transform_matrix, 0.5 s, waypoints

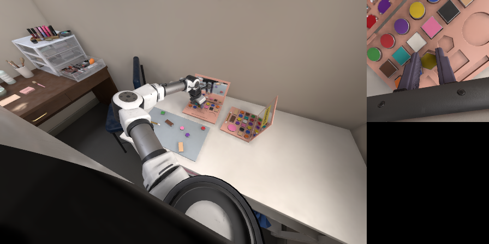R 834 185 46, 33 -20 -92, -51 -86 1, 24. Base. Camera 239 32 622, 56 27 -78, 43 -90 0
matrix: 0.796 -0.510 0.327 0.834 -0.469 -0.860 -0.200 0.185 0.384 0.006 -0.924 0.046; gripper: 0.024
base: 0.000 0.000 0.000

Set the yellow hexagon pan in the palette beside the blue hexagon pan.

matrix: 0.797 -0.510 0.324 0.833 -0.472 -0.860 -0.192 0.184 0.377 0.000 -0.926 0.030; gripper: 0.020
